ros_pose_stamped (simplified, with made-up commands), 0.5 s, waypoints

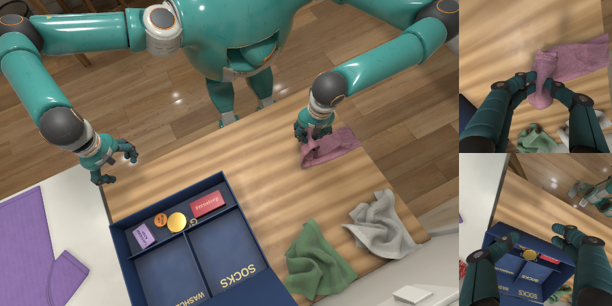R 370 -461 190, 0 1 -100, -58 82 1, 52, tips 0 -35 145, 12 34 147, -12 34 147. L 437 53 96, -1 -3 -100, 39 92 -4, 9, tips 0 22 146, 12 -4 147, -12 -4 147. Base. Camera 719 -216 852, -39 5 -92, 34 94 -9
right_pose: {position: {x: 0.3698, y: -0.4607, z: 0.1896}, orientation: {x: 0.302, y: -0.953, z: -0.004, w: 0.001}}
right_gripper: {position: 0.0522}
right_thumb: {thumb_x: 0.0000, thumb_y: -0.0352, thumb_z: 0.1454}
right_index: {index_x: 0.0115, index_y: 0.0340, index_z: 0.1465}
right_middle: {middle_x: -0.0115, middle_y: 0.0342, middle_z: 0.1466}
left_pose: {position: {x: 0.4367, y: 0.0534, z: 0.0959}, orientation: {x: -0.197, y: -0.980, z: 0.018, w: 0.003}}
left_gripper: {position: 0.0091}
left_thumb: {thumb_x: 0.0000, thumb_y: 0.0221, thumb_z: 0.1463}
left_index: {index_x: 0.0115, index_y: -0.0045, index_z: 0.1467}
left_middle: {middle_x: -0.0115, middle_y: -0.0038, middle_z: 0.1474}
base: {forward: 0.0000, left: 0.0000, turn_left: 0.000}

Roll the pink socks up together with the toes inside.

right_pose: {position: {x: 0.3702, y: -0.4605, z: 0.1895}, orientation: {x: 0.302, y: -0.953, z: -0.004, w: 0.002}}
right_thumb: {thumb_x: 0.0000, thumb_y: -0.0349, thumb_z: 0.1453}
right_index: {index_x: 0.0115, index_y: 0.0338, index_z: 0.1465}
right_middle: {middle_x: -0.0115, middle_y: 0.0344, middle_z: 0.1465}
left_pose: {position: {x: 0.4194, y: -0.0028, z: 0.1137}, orientation: {x: -0.280, y: -0.954, z: 0.101, w: 0.027}}
left_gripper: {position: 0.0006}
left_thumb: {thumb_x: 0.0000, thumb_y: 0.0117, thumb_z: 0.1431}
left_index: {index_x: 0.0115, index_y: 0.0018, index_z: 0.1440}
left_middle: {middle_x: -0.0115, middle_y: 0.0034, middle_z: 0.1441}
